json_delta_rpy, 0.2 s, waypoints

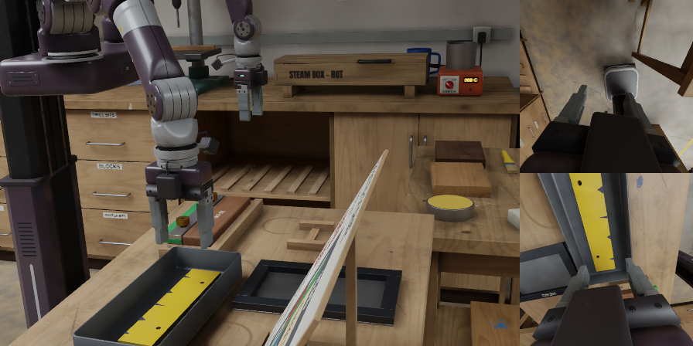R 389 -598 95, 0 0 -100, -98 21 0, 68. L 401 130 151, 0 0 -100, -29 -96 0, 68. Base. Camera 647 -1530 478, -13 95 -28, 99 12 -5

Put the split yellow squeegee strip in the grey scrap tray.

{"right": {"position": {"x": -52.1, "y": 63.8, "z": 54.1}, "rotation": {"roll": 0.5, "pitch": 0.2, "yaw": 0.5}}, "left": {"position": {"x": -0.3, "y": 0.3, "z": 0.0}, "rotation": {"roll": -0.1, "pitch": 0.0, "yaw": -0.4}}, "base": {"forward": -0.2, "left": -0.3, "turn_left": 0.1}}
